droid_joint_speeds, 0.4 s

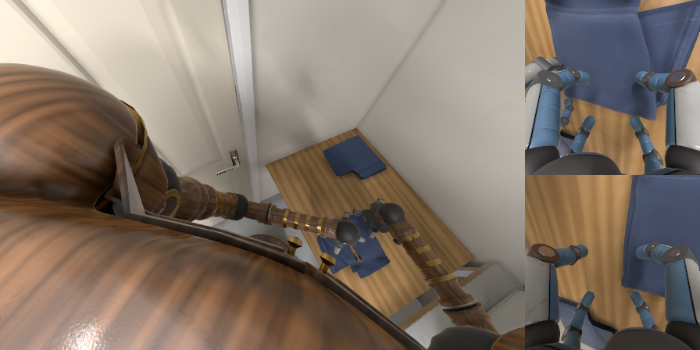R joints 87 51 -125 114 19 -80 -47, 520 -384 69, 27 -23 -93, -3 97 -25, 120, tips 0 -71 179, 69 0 179, 0 69 179, -69 0 179. L joints 7 16 -83 99 3 -84 82, 382 -257 70, 27 -24 -93, -96 -10 -25, 114, tips 0 68 178, 66 0 178, 0 -66 178, -66 0 178. Torso joints 567. Base. Camera 90 25 971, 39 21 -90, 46 -89 0

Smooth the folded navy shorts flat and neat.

[0.03, -0.07, -0.04, -0.06, -0.09, 0.00, 0.04, 0.46, 0.000, 0.018, 0.000, -0.014, 0.000, 0.000, 0.000, -0.014, 0.000, 0.014, 0.000, 0.000, 0.04, -0.02, -0.03, -0.06, -0.01, 0.08, -0.05, 0.48, 0.000, -0.002, 0.004, 0.002, 0.000, 0.004, 0.000, -0.001, 0.004, -0.002, 0.000, 0.004, 0.000, 0.000, 0.000, 0.000]
